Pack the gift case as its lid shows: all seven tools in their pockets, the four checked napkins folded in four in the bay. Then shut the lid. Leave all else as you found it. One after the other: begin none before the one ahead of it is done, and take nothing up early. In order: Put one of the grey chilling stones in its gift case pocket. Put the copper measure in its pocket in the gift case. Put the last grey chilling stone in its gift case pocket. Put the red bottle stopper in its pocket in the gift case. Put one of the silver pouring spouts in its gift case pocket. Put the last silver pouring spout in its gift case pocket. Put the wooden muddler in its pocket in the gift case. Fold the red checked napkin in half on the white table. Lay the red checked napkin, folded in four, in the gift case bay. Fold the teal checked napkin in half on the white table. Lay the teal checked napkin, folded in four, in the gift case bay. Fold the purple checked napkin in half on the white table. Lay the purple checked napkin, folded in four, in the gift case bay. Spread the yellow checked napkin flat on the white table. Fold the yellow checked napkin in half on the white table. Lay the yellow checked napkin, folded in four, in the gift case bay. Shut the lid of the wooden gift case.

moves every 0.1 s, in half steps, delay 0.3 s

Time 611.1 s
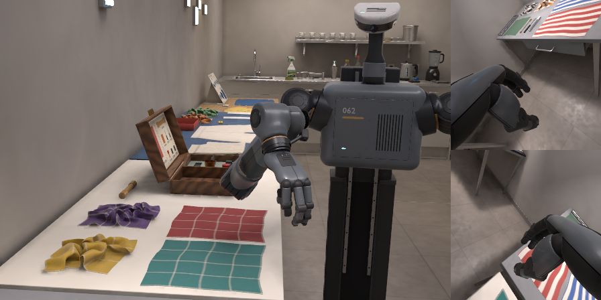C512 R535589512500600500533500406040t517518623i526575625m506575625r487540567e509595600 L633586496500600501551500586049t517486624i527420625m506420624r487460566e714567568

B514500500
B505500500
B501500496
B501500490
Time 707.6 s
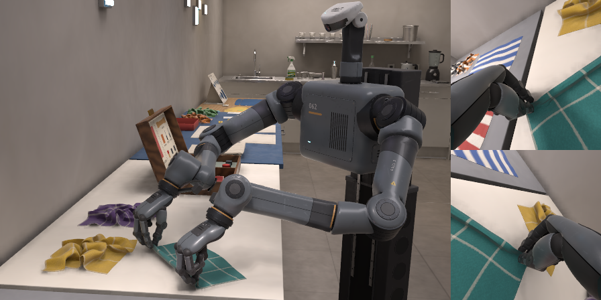C512 R450631579500600500414500448003t517537623i524556625m506558624r487540561e492581680 L482630526500600499586500552002t517462623i524444625m506443624r487459560e593598540

Rm500499500
hold
Rt500501500
hold
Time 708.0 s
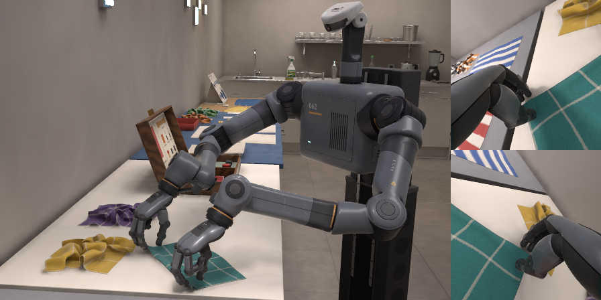C512 R450631579500600500414500448025t517526623i525568625m506568624r487540566e492581680 L482630526500600499586500552025t517474624i525432624m506433624r487460566e593598540

hold
R500480498t500497500i500502500m500503500 L498480500t500503500i500498500m500497500
R498460500502498500500i500503500 L498460498
R504452502500488500500t500495500i500504500m500505500e487474511 L498452500500510500500t500505500i500495500m500495500e496480482
R515458505500478500500t500497500m500502500 L499458506500520500500t500502500i500498500m500498500
R521472508500474500500t500498500i500502500m500502500 L499470508500526500500t500502500i500497500m500498500
R523484508500472500500t500498500 L499484510502530500500t500502500m500498500
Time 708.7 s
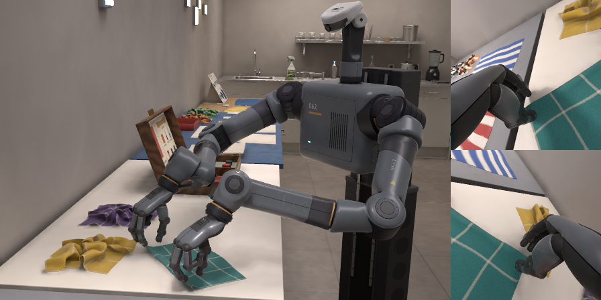C512 R450627579500600500415500448028t517525623i526569625m506569624r487540566e491579680 L482626526500600499586500552028t517476624i526431624m506431624r487460566e592597539

R523492508500470500500i500501500 L499490510502530500500
R523492506500470500500i500501500m500501500 L501492510500530500500
R525492508500470500500 L501492510500530502500
R525492508500470500500i500501500 L501490510500530502500i500499500
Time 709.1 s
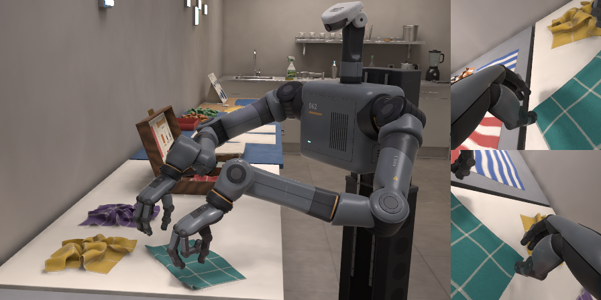C512 R454620580500600500425500433034t517522623i526572625m506572624r487540566e490575686 L481619528500600500594500535034t517478624i526428624m506428624r487460566e592593536

R523492508500470500500 L499490510500530500500
R523492508500470500500t500499500m500501500 L499492510500530500500t500501500
R523492508502470500500 L501494510500530500500
R525492506500470500500 L501492510500530500500m500499500
